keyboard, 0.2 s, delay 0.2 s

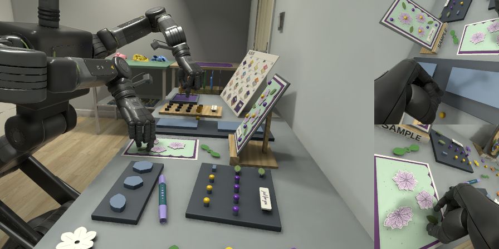R -116 307 707, 0 100 0, 71 0 -71, 15, tips 15 26 124, 15 69 125, 6 44 72, -10 40 64, -22 41 57. L 10 212 959, 0 100 -1, -63 0 78, 0, tips 21 -44 80, 18 -46 124, 7 -44 75, -10 -40 66, -22 -39 60. Base. Camera 325, 1 32 95, 100 -3 0

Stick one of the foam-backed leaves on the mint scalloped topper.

R> x9 thumb 0 3 -1 index 0 -3 -1 middle 0 0 -4 ring 0 0 -4 little 0 1 -3
